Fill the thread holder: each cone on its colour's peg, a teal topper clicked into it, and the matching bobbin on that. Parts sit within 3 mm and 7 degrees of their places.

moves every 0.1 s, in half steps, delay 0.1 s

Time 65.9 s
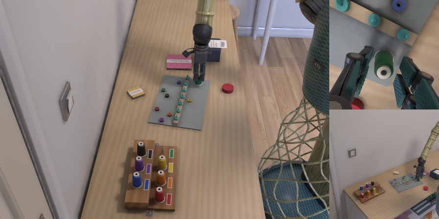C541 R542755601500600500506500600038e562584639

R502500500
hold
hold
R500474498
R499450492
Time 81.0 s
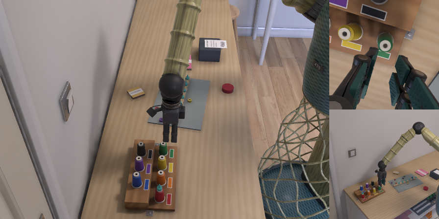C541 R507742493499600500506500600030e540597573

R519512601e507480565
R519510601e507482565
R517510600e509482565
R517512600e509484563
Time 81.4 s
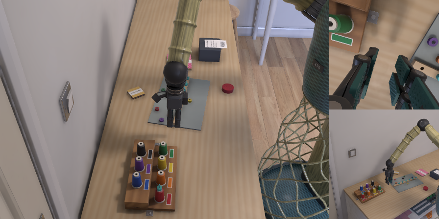C541 R511745515500600500506500600030e542593587

R517512601e511486564
R517516597e511490560
R516518588e510496551
R515522568
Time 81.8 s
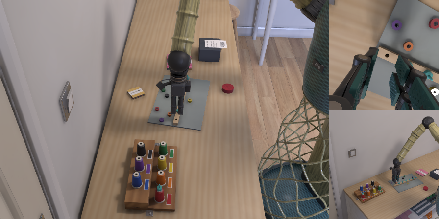C541 R515748537500600500506500600030e545590601

R509522547
R504514523
R501504506
hold
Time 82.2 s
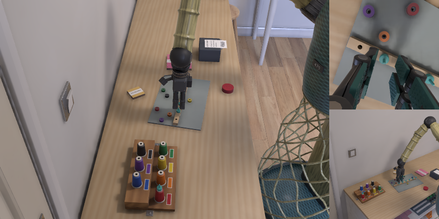C541 R516752545500600500506500600030e545591603

hold
R498514498
R498528496
R498532498
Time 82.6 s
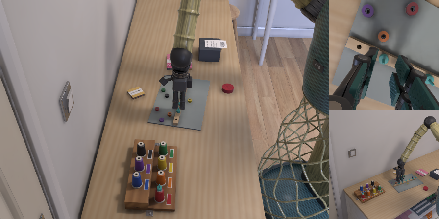C541 R516753546500600500506500600030e544591602

R500528498e485520490
R502520500e489516495
R502514500e493512493
Re498504496
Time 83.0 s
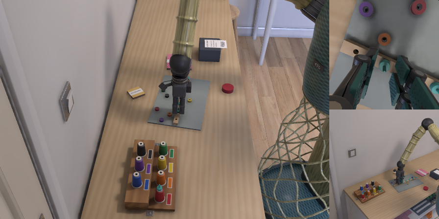C541 R516759545500600500506500600030e541596599

R500500498
hold
R500500500500500500470
hold
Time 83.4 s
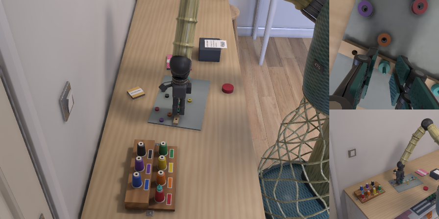C541 R516760545500600500506500600030e541596598

hold
hold
hold
hold
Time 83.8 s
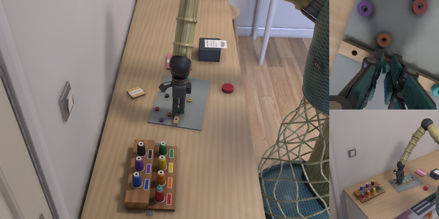C541 R516760545500600500506500600013e541596598

R500476500
R500450496
R494434479
R487432458e517476512
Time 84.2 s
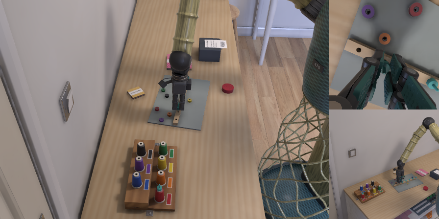C541 R516751544499600500506500600013e544591601

R475446433e505490491
R467464414e492506465
R464476405e485516450
R463480403e484518444
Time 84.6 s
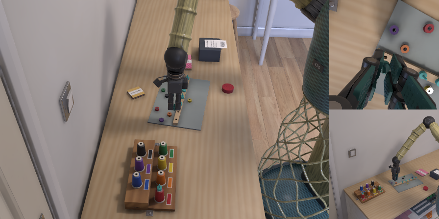C541 R510742529500600501506499600013e544590598

R465482403e484520442
R465482403e487520440
R464484403e489524438
R462482403e489524438
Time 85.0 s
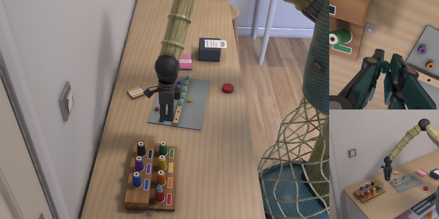C541 R501738506500600501506499600013e540596582

R464482403e491526437
R462482403e491528437
R464484403e493532435
R464482403e495532433
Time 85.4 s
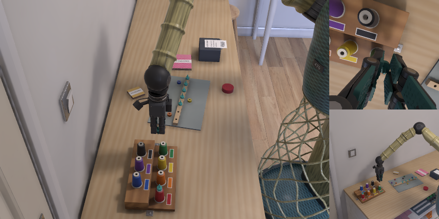C541 R493734485500600501506499600013e538602568

R464482403e498534431
R464482403e498538429
R463484403e500542426
R464490403e502548424
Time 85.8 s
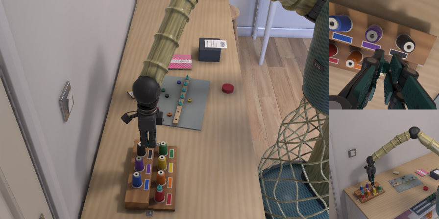C541 R485731464501600501506499600013e538611553

R464498407e504554424
R467506414e506558426
R477520437e504554442
R484528460
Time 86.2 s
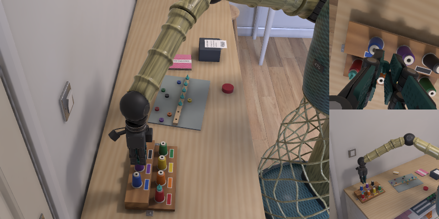C541 R479732446501600501506499600013e539623537

R492520483
hold
hold
hold
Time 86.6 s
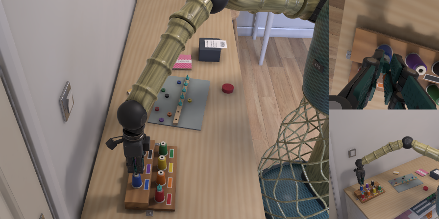C541 R478735444500600500506500600013e539626535

R500508502
R498516502
R500518500
R500518500
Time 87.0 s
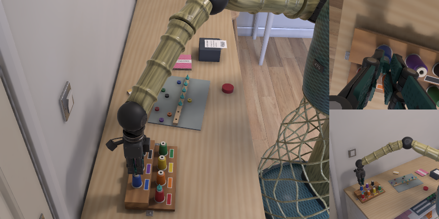C541 R477737444500600500506500600013e539627535

R500520500
R500524500
R500526500
R502530500
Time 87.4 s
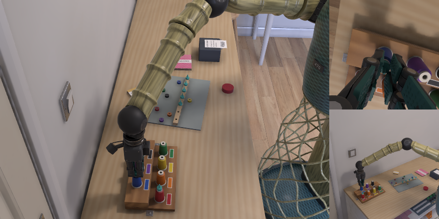C541 R477740444500600500506500600013e539630534

R500532500
R500530500
R500520500
R500508500
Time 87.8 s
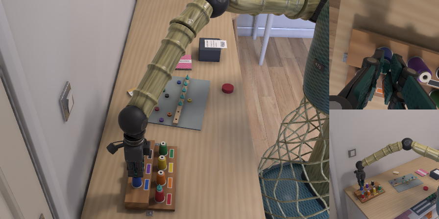C541 R477740444499600500506500600013e539630533

R500500500
R500492500e497498506
hold
R502494500
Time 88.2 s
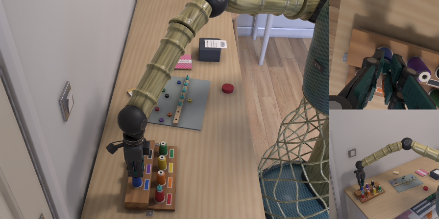C541 R477740444500600500506500600012e539629534

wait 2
R500500500
hold
R500504500
R500508500500500500514
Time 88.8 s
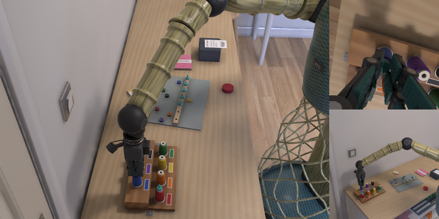C541 R477739444500600500506500600012e538629534

R500508500
hold
hold
hold
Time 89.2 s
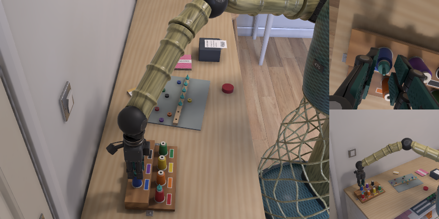C541 R477741444500600500506500600027e538630534

hold
R502474500
R505450507
R516450538
R528470576500500500503e494432572
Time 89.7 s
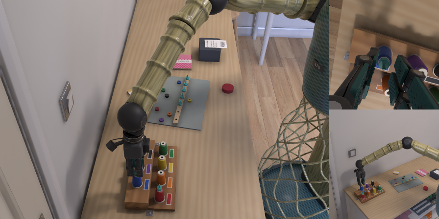C541 R478736444500600500506500600027e539626535

R533490598e490434587
R537504605e492444588
R539514603e495452582
R539518603e499456578
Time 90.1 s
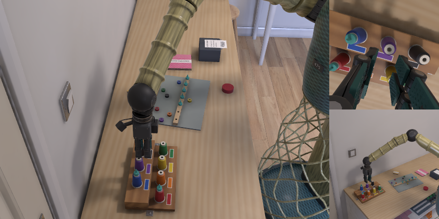C541 R484732463499600500506500600030e538612552

R537516603e502460575
R536518607e504464575
R539518605e504468573
R539516603e506470571
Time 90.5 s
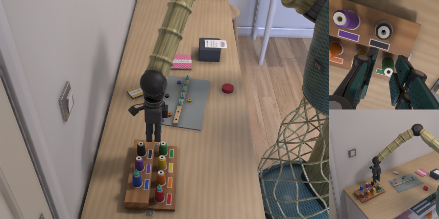C541 R492736485499600500506500600030e538602568

R537516603e508472569
R539518603e511476568
R537518601e511478566
R537518603e513478564
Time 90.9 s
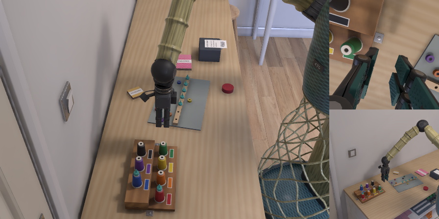C541 R501740507499600500506500600030e540596584

R539516603e515480564
R539516601e515482562
R537518601e515484560
R537520601e518486558
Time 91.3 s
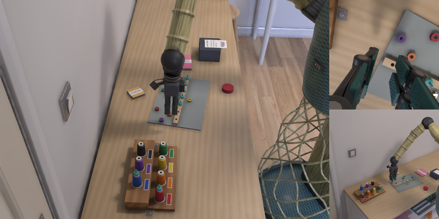C541 R509743530499600500506500600030e544591598

R537522599
R534524592
R526526571
R517526546e498508520
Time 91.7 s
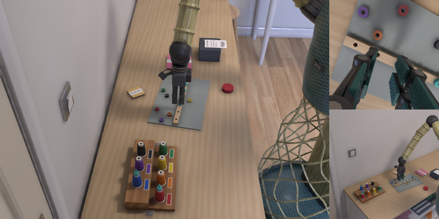C541 R517748551500600500506500600030e547589609

R508516521e497508510
R503506508e498504500
hold
hold
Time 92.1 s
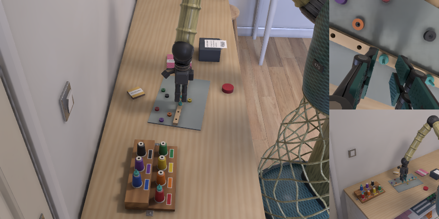C541 R519752558500600500506500600030e547589612

R500514496
R500528496
R500532498
R500528498
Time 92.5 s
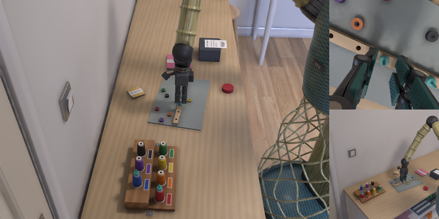C541 R519756557500600500506500600030e545592608

R500520498
R500512500
R500506500
hold
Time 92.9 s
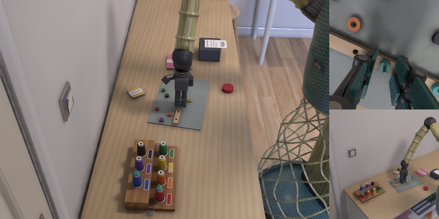C541 R519760557500600500506500600030e543594606

hold
R500498500500500500470
hold
hold
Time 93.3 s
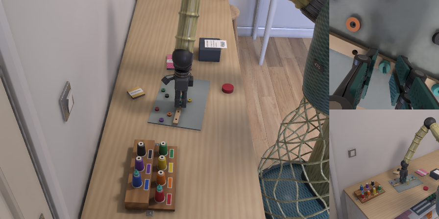C541 R519760557500600500506500600016e543594606

hold
hold
hold
R500474498e512488521
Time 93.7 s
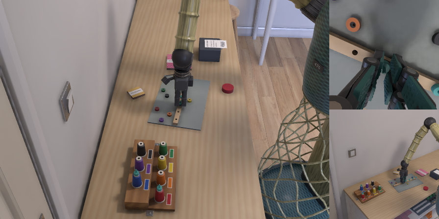C541 R519760557500600500506500600012e543594606

R500446496e524472535
R498426478e529464529
R493422453e525466511
R487442422e507482477
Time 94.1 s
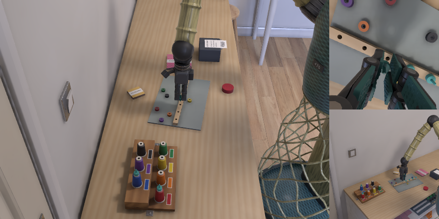C541 R518746552499600500506500600012e549587611

R481466399e490500447
R478484391e482510430
R478492389e480518427
R480494389e480520425
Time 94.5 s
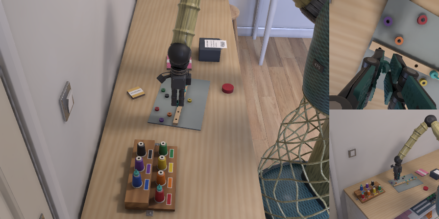C541 R513741530500600501506499600012e546588597

R480496389e480522423
R478496389e482524424
R478498389e484528424
R478498389e488530424
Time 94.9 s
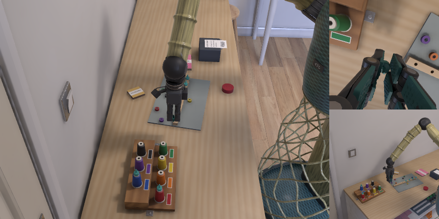C541 R509740506500600501506499600012e542593581

R478496389e490530424
R478496389e492532425
R478496389e494534425
R480498389e496538425
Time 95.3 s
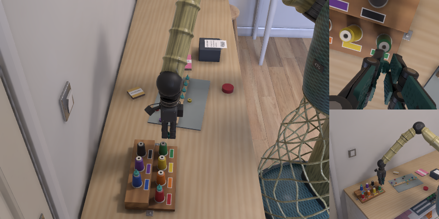C541 R504739482500600501506499600012e540600564

R478498391e498540423
R478500393e500544424
R481506399e502546426
R485514420e503542440
